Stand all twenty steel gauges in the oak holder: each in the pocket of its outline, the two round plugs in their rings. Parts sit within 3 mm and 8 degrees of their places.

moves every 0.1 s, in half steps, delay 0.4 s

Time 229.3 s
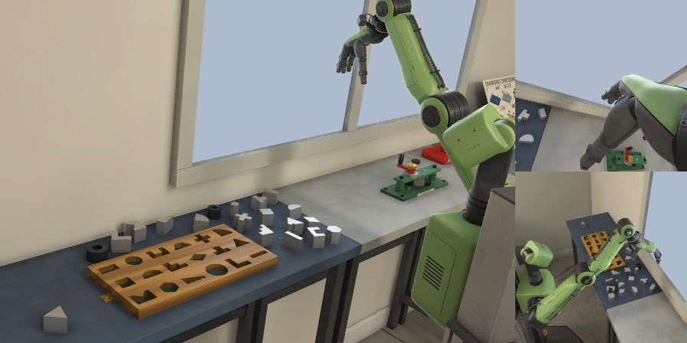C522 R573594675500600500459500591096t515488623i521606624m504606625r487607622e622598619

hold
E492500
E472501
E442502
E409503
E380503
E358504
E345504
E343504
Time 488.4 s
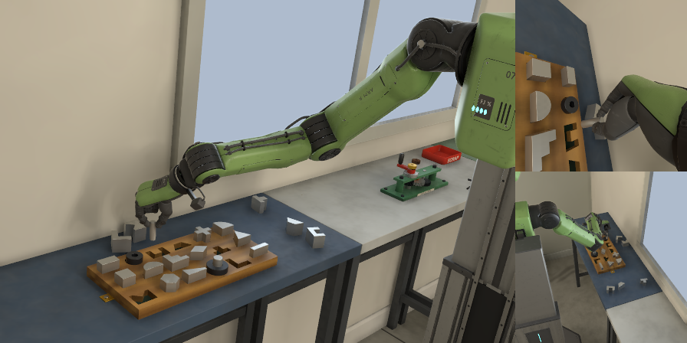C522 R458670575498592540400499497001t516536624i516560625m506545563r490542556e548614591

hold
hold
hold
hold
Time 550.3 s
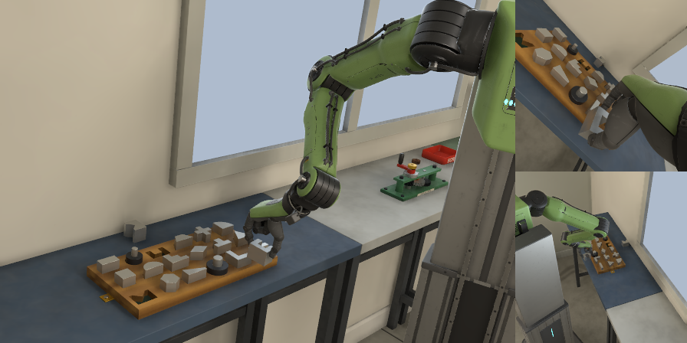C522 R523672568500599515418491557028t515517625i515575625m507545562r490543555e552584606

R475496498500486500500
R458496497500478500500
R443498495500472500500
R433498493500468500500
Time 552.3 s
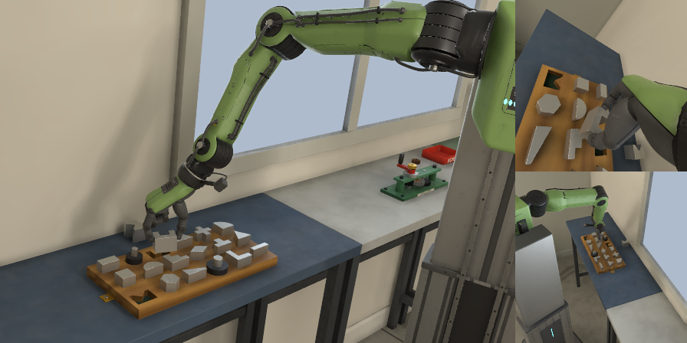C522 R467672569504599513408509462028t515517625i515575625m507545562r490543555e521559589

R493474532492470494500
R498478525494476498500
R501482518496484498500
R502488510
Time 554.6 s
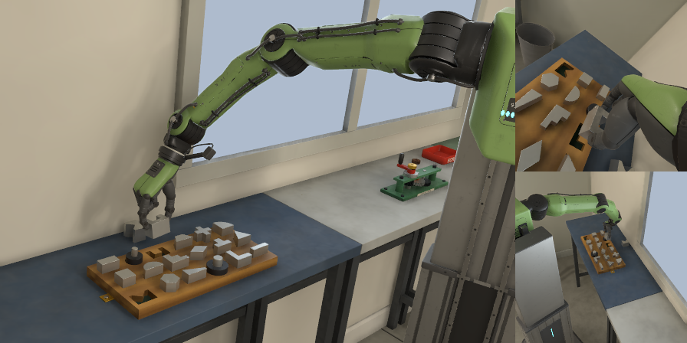C522 R462670580509599507430511429028t515517625i515575625m507545562r490543555e523568591

hold
R503508503503500503500
R506518507508502508500
R509526508506502511500
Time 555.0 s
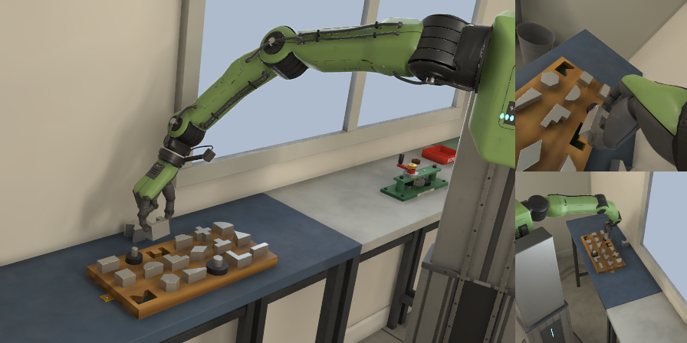C522 R462671580509599507430511429028t515517625i515575625m507545562r490543555e523569591

R509530508503500514500
R510534507501500513500
R507532503501500513500
R504526500500500511500
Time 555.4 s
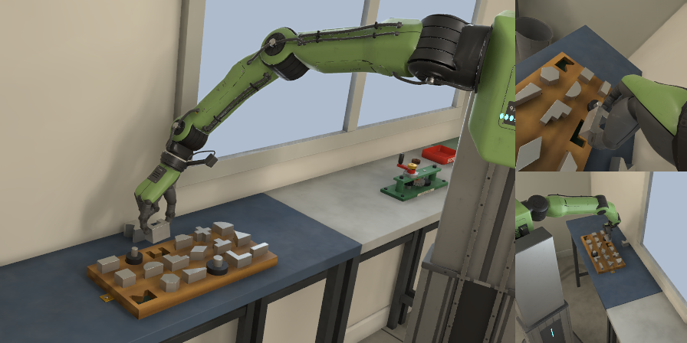C522 R463675582504599510429510430028t515517625i515575625m507545562r490543555e525571593

R503518499499500508500
R503514499499500506500
R503514499499500506500
hold
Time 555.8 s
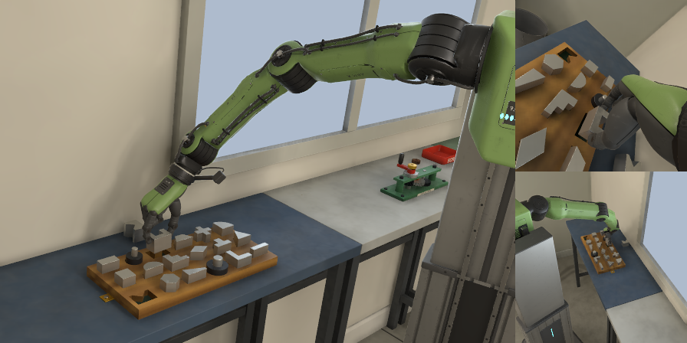C522 R464682583495599510429504430028t515517625i515575625m507545562r490543555e530579595

hold
hold
hold
R503504499499500502500
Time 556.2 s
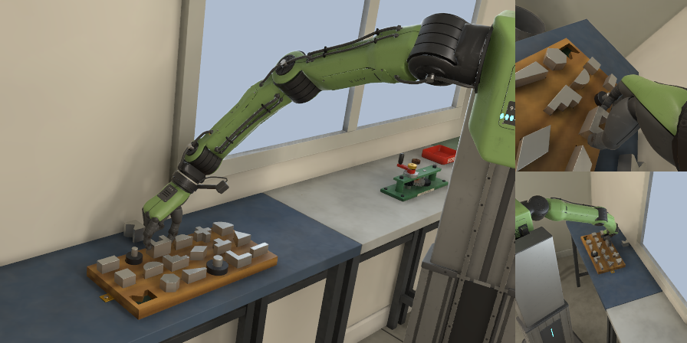C522 R465685583491599510429500430028t515517625i515575625m507545562r490543555e533583595

R503510499500500504500
R504510500
R503506499
R500502500499500502500
R500500500
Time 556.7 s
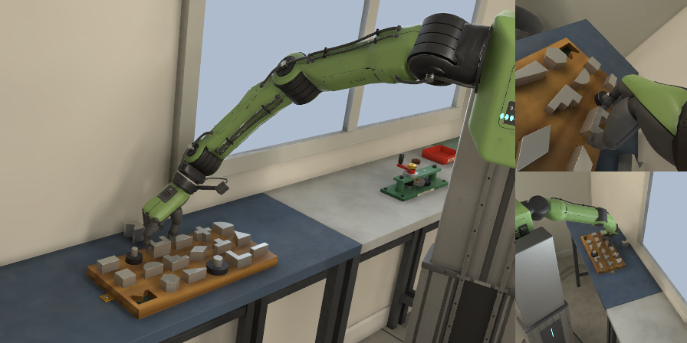C522 R465686583490599510429500430028t515517625i515575625m507545562r490543555e533584595

hold
hold
hold
R501502498t501515497i501486497
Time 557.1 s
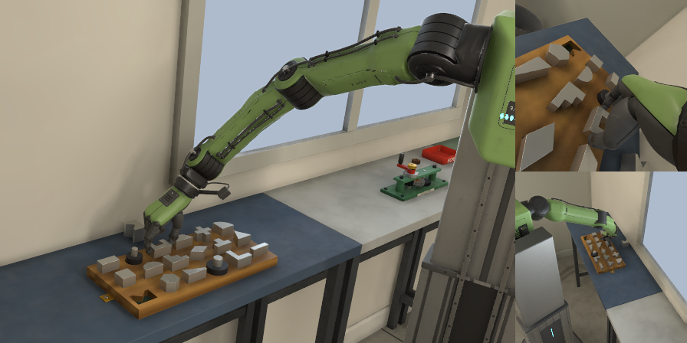C522 R465687583489599510429499430028t515517624i515575625m507545562r490543555e534586595

Rt500505499i500495499
Rt500499500i500501500
R500500500t501498500i501502500
Rt501496500i501503500
hold
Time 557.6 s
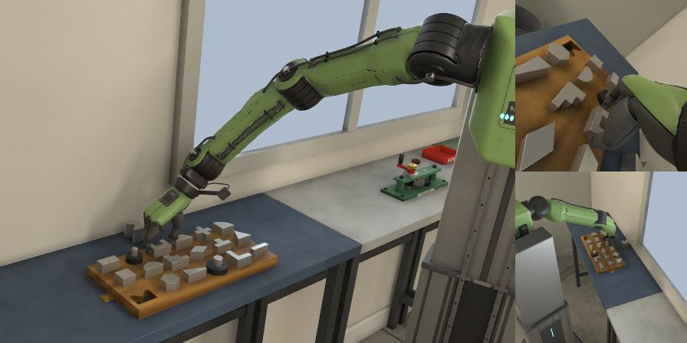C522 R465687583488599510429498430028t515517624i514576625m507545562r490543555e534586595

Ri500502500
Rt500499500m500499505r500498505
Rm500498507r500499505
Rm500498507r500499505
Rm500500504r500499504
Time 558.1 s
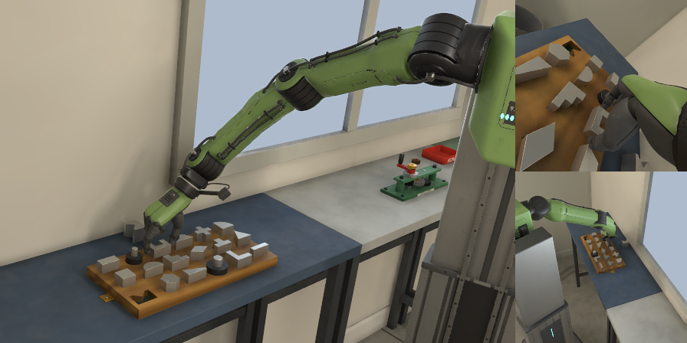C522 R465687583488599509429498430034t516513624i515579625m507545562r490543555e534586595

hold
R500498500
R499484502502500494500
R497466501502498490500t500501500m500500501
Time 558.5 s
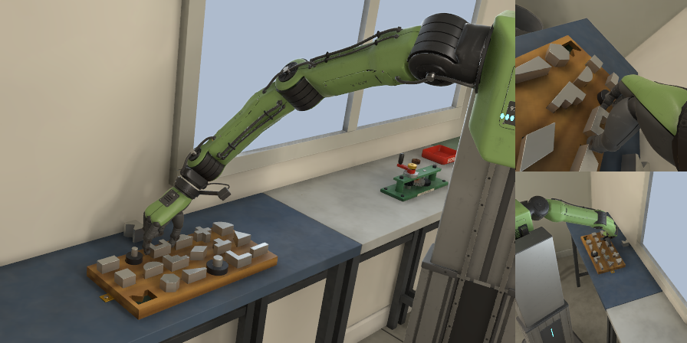C522 R465687583488599509429498430033t515513624i515580625m507543570r490541561e534586595

R494448504501496483500m500500502r500500502
R486440512502496479500m500500503
R470448535508498492500r500500502
R454460563511498509500
